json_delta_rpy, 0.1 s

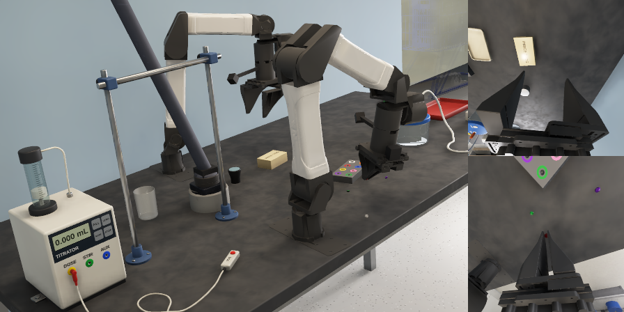R 300 -245 50, -6 19 -98, 97 -23 -10, 7. L 286 165 150, -3 1 -100, -3 100 1, 75. Camera -646 -1149 573, 51 80 -32, 82 -57 -11

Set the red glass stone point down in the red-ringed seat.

{"right": {"position": {"x": 12.7, "y": 21.7, "z": 1.2}, "rotation": {"roll": 3.4, "pitch": -0.9, "yaw": 4.6}, "grip": 0.03}}
